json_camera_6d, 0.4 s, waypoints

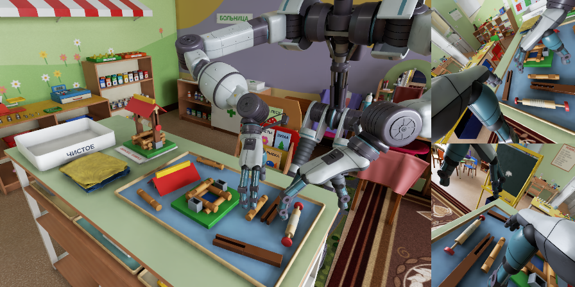R 126 140 803, 14 92 37, -37 39 -84, 119, tips 21 -19 149, 30 135 151, 5 135 151. L 236 154 638, -1 90 44, 99 -6 13, 119, tips 21 20 148, 30 -134 152, 6 -137 151. Camera 563, 1 -90 -44
{"right": {"position": [0.126, 0.140, 0.803], "rotation": [0.917, 0.018, -0.399, -0.373, 0.391, -0.841], "gripper": 0.119, "thumb": [0.021, -0.019, 0.149], "index": [0.030, 0.135, 0.151], "middle": [0.005, 0.135, 0.151]}, "left": {"position": [0.236, 0.154, 0.638], "rotation": [-0.141, -0.433, 0.890, 0.990, -0.056, 0.129], "gripper": 0.119, "thumb": [0.021, 0.020, 0.148], "index": [0.030, -0.134, 0.152], "middle": [0.006, -0.137, 0.151]}}

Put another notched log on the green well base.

{"right": {"position": [0.135, 0.150, 0.804], "rotation": [0.875, 0.044, -0.482, -0.463, 0.367, -0.807], "gripper": 0.119, "thumb": [0.021, -0.019, 0.148], "index": [0.030, 0.135, 0.151], "middle": [0.005, 0.135, 0.151]}, "left": {"position": [0.236, 0.154, 0.638], "rotation": [-0.141, -0.433, 0.890, 0.990, -0.056, 0.130], "gripper": 0.119, "thumb": [0.021, 0.020, 0.148], "index": [0.030, -0.139, 0.149], "middle": [0.005, -0.137, 0.151]}}
